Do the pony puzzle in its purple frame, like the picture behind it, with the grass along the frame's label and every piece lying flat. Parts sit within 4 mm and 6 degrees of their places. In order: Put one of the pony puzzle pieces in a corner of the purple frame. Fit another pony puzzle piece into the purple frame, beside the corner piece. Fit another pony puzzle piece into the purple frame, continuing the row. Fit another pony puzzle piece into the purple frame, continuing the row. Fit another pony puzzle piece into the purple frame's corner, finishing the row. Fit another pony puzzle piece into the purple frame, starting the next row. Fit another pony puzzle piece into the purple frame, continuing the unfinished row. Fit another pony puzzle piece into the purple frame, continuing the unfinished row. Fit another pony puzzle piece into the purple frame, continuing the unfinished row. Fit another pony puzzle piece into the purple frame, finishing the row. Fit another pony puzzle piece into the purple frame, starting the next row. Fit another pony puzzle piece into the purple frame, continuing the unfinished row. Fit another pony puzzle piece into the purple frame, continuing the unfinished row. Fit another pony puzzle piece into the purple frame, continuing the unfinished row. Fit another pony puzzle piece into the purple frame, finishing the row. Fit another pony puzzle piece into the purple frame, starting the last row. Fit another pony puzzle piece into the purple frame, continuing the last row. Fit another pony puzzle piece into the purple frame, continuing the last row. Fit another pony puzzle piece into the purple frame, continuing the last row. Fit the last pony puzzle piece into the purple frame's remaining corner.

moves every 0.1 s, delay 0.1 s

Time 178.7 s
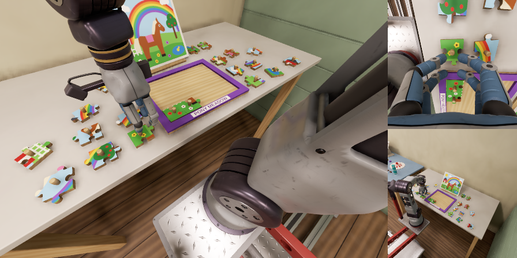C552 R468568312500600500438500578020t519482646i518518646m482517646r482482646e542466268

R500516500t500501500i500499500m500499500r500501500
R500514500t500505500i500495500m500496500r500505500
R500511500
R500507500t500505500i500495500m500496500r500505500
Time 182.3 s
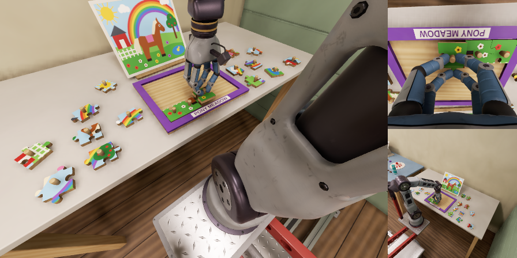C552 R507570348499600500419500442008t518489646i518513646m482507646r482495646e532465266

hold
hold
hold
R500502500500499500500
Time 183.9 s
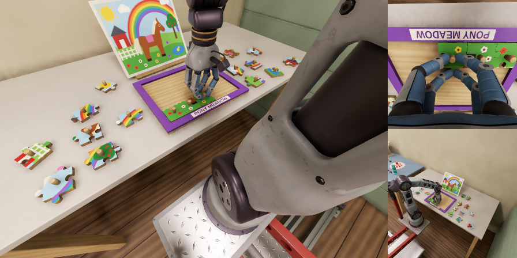C552 R507574348499600500420499441008t518488646i518513646m482508647r482495646e531465268

R500500500
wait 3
Rt500503499i500497499m500497499r500503499
Rt500501500i500499500m500499500r500501500
Rt500499500i500501500m500501500r500499500
hold
Rt500499500i500501500m500501500r500499500
Rt500499500i500501500m500501500r500499500
Rt500497500i500503500m500503500r500497500
Rt500494500i500506500m500508500r500492500
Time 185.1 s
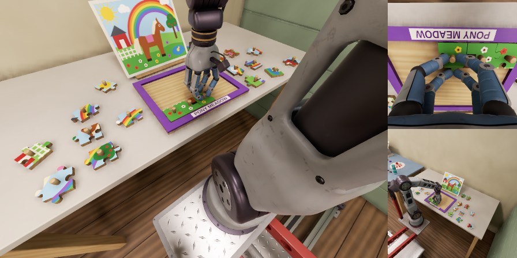C552 R507574348499600500420500440011t518487647i518514647m482509647r482493647e531465268

Rt500495500m500508500r500489500
Rt500498500
hold
hold
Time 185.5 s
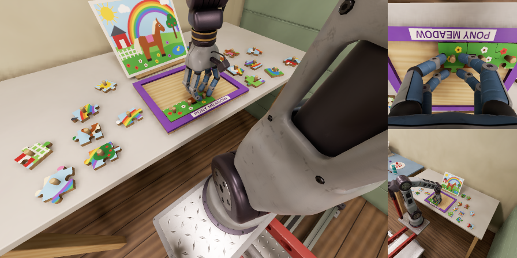C552 R507574348499600500420499440022t518482647i518519647m482516647r482484647e531465269

R500499500
R500491500
R500482502500501500500
R499476513500504500500i500499500
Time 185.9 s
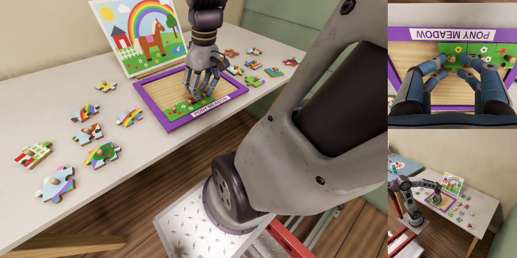C552 R507573348499600500420500440022t518482647i518520647m482518647r482482647e531465268

R498476526500509500500i500498500
R497484542500515500500
R497493553500520500500
R498499559499525500500
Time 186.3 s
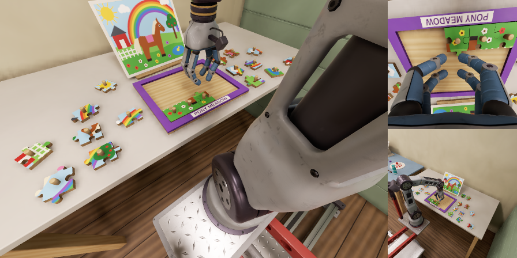C552 R506563358499600501413500450021t518482647i518519647m482518647r482482647e530465273

R498500559500528500500
R498500558500530500500
R498500557501532500500
R499500557501533500500
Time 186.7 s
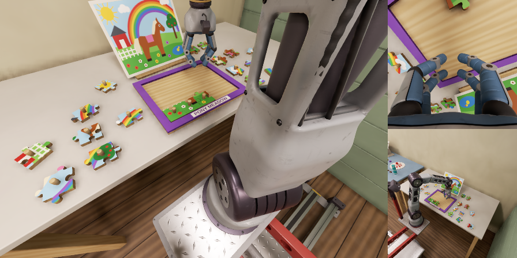C552 R506563382499600499401499486020t518482647i518518647m482518647r482482647e524467296

R499500557501534500500
R499500557500534500500
R498501556500533500500
R497501555501531499500
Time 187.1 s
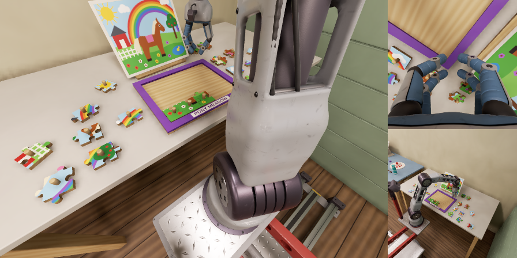C552 R505563406499600499406500534020t518482647i518518647m482518647r482482647e521473317

R497500554501529499500
R497501551501525500500
R497502548501521500500
R497503542501516500500
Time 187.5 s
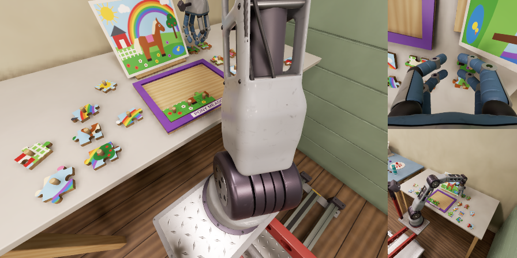C552 R504563428500600500428500569020t518482647i518518647m482518647r482482647e519484336

R497506534501511500500
R498509523501506500500
R499512514500503500500
R500509506
